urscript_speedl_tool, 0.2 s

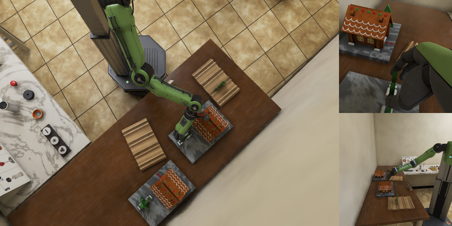R 96 1288 82, 23 91 -35, -80 -3 -60, 39, tips 13 27 125, 25 80 125, 4 83 125, -12 84 122. Base. Camera 1397, 0 99 16, 100 0 0

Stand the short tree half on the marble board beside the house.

speedl(in_tool([0.001, 0.002, 0.001, 0.02, 0.02, 0.08]), a=5)
rq_move(190)
set_thumb([0.000, 0.000, 0.000])
set_index([0.000, 0.000, 0.000])
set_middle([0.000, 0.000, 0.000])
set_ring([0.000, 0.000, 0.000])
set_base([0.000, 0.000, 0.00])
